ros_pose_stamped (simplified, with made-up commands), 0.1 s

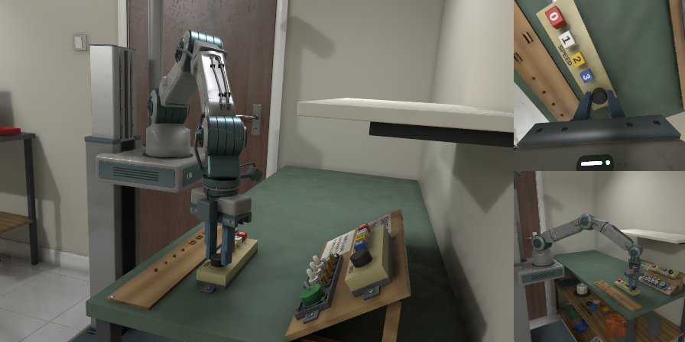R 457 -533 852, 0 1 -100, 93 -37 0, 29. Base. Camera 710 -1198 1164, -27 94 -20, 96 28 6
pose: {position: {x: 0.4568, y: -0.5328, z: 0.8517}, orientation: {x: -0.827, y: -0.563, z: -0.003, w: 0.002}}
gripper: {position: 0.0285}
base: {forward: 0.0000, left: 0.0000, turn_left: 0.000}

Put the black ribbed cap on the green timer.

pose: {position: {x: 0.4570, y: -0.5330, z: 0.8515}, orientation: {x: -0.827, y: -0.563, z: -0.003, w: 0.001}}
gripper: {position: 0.0435}
